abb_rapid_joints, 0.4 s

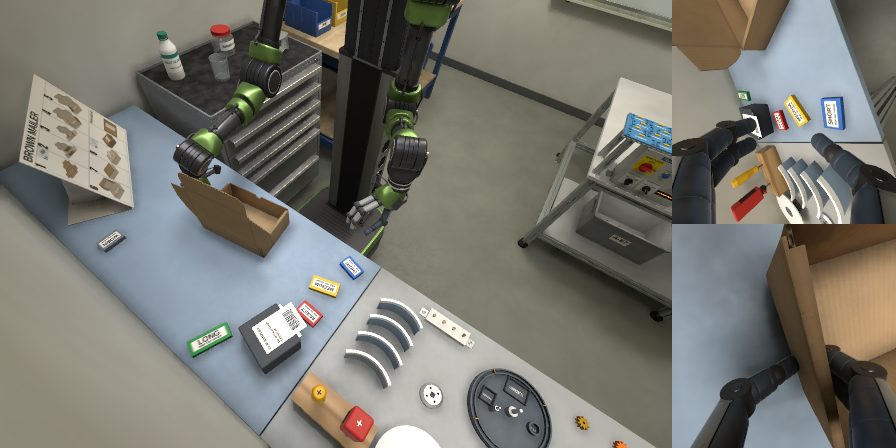R joints -11 25 62 -26 -93 -76, 605 -138 877, 2 23 -97, 4 97 23, 3, tips 0 8 140, 12 26 145, -12 31 146. L joints 29 -12 127 0 -103 -58, 450 335 1024, 69 -25 -68, -54 45 -71, 57, tips 0 38 145, 12 -37 146, -12 -36 146. Torso joints 750. Base. Camera 895 521 1711, -49 -29 -82, -59 80 7
T_ROB_R: MoveAbsJ [-11.0,24.9,61.9,-26.3,-92.7,-76.4], vmax, fine, tool0;
T_ROB_R: g_MoveTo 3.4;
T_ROB_R: Set_thumb [0.0,7.8,140.5];
T_ROB_R: Set_index [11.5,25.9,145.2];
T_ROB_R: Set_middle [-11.5,30.7,146.0];
T_ROB_L: MoveAbsJ [28.6,-11.7,126.6,0.1,-103.0,-58.4], vmax, fine, tool0;
T_ROB_L: g_MoveTo 57.3;
T_ROB_L: Set_thumb [0.0,37.8,145.3];
T_ROB_L: Set_index [11.5,-37.0,146.0];
T_ROB_L: Set_middle [-11.5,-36.4,146.4];
Set_torso [750.3];
Set_base [0.0,0.0,0.0];

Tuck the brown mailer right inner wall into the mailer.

T_ROB_R: MoveAbsJ [-11.0,25.2,61.5,-25.0,-96.9,-67.6], vmax, fine, tool0;
T_ROB_R: g_MoveTo 0.0;
T_ROB_R: Set_thumb [0.0,24.6,127.7];
T_ROB_R: Set_index [11.5,9.0,140.3];
T_ROB_R: Set_middle [-11.5,10.8,141.0];
T_ROB_L: Set_thumb [0.0,38.0,145.3];
T_ROB_L: Set_index [11.5,-37.3,146.0];
T_ROB_L: Set_middle [-11.5,-36.7,146.4];
Set_base [0.0,-0.1,0.0];
